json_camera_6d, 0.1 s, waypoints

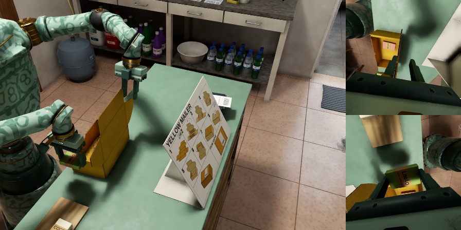R -354 157 1083, -1 76 65, -94 -23 25, 79. L -165 -78 1184, -10 88 46, 93 25 -28, 33. Base. Camera 950, 1 -76 -65
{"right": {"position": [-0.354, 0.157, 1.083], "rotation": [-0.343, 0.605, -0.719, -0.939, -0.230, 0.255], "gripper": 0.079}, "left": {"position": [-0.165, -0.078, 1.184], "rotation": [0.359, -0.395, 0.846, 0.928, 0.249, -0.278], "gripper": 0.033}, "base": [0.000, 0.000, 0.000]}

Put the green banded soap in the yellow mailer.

{"right": {"position": [-0.333, 0.110, 1.139], "rotation": [-0.359, 0.604, -0.712, -0.933, -0.240, 0.268], "gripper": 0.066}, "left": {"position": [-0.165, -0.077, 1.184], "rotation": [0.354, -0.396, 0.847, 0.930, 0.246, -0.274], "gripper": 0.033}, "base": [0.000, -0.001, 0.000]}
